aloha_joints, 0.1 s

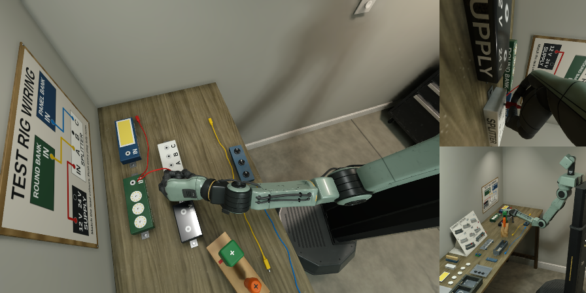R joints -3 23 77 -44 -41 -19, 814 -91 55, 37 -78 -50, 92 37 11, 0, tips 21 42 129, 24 68 132, 8 54 76, -14 52 68. Torso joints 672. Base. Camera 704 187 738, -8 -49 -87, -100 7 5
[-0.060, 0.407, 1.344, -0.760, -0.718, -0.336, 0.00, 0.021, 0.042, 0.129, 0.024, 0.068, 0.132, 0.008, 0.054, 0.076, -0.014, 0.052, 0.068, 0.672, 0.000, 0.000, 0.000]

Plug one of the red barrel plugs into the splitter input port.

[-0.058, 0.405, 1.332, -0.767, -0.710, -0.328, 0.00, 0.025, 0.065, 0.115, 0.029, 0.045, 0.116, 0.008, 0.054, 0.076, -0.014, 0.052, 0.068, 0.672, 0.000, 0.000, 0.000]
